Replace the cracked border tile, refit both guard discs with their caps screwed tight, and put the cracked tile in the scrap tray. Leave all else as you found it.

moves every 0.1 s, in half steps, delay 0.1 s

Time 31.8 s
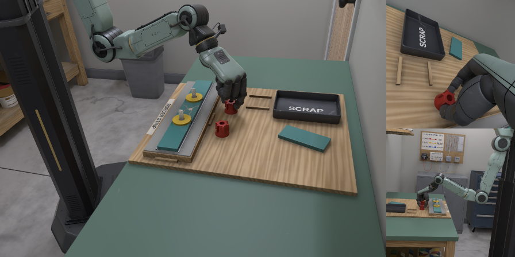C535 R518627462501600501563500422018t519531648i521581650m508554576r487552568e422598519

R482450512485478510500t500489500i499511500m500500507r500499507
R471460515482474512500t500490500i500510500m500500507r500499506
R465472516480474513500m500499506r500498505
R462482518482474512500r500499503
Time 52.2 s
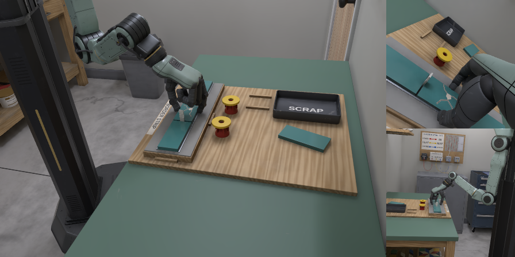C535 R487627456501600500596499471031t520521649i520590650m508552583r487548574e406601523

hold
Rm500500496r500501497
hold
R500504500m500501497r500501497
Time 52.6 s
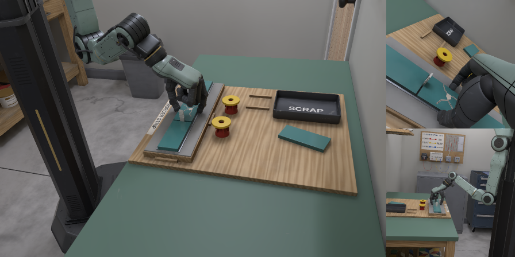C535 R487627456501600500596499471031t519521649i519590650m508552578r487550570e406601523

hold
hold
R500502500m500501499r500501499
R500498500
R500492500
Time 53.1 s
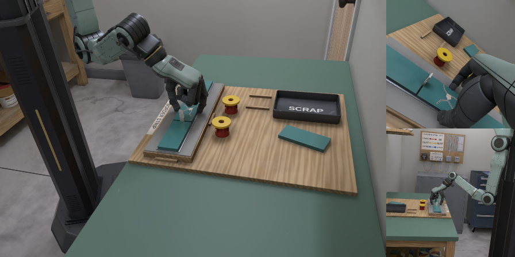C535 R487627456501600500596499471032t519521649i519590650m508554576r487551567e406601523

R500484500
R500468500
R500454500
R500448500500504500500
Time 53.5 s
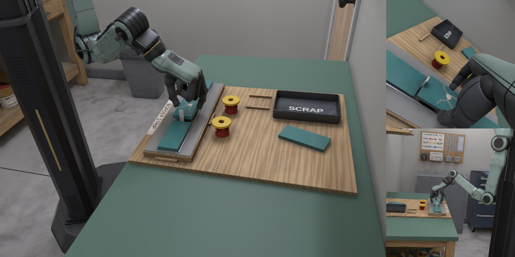C535 R487622456501600500596499471032t520521649i519590650m508554575r487551567e407601522

R507452500500510500500
R524466500500522500500
R544480501500532500500
R559490501500534500500
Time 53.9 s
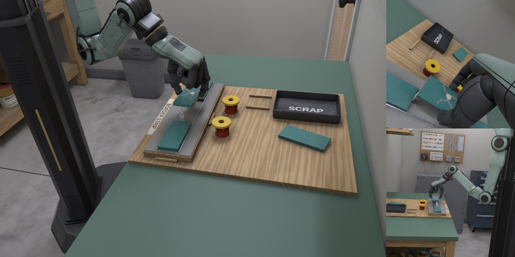C535 R491613456501600500591499459032t520521649i519590650m508554575r487551567e410600519

R568496500500534500500
R573500501500536500500
R578500501500536500500
R582502503499536498500
